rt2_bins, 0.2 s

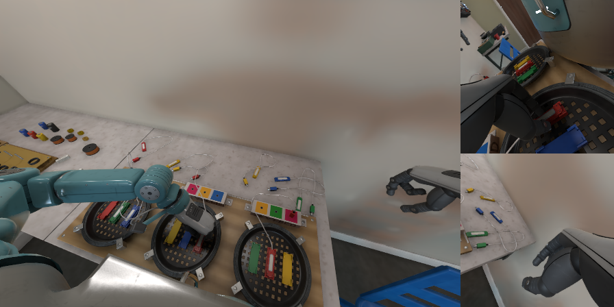R 437 -331 170, 0 0 -100, 91 42 0, 14, tips 15 27 125, 15 67 125, 7 43 74. L 256 134 22, -13 -1 -99, -2 100 0, 4, tips 16 -32 125, 16 -57 125, 7 -45 63. Base. Head 16 48. Camera 161 21 523, 65 18 -74, 27 -96 0

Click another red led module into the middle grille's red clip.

0 128 128 128 128 128 128 218 128 128 128 128 128 128 128 128 128 128 128 136 128 128 128 255 126 149 139 124 109 140 128 128 128 128 128 128 128 128
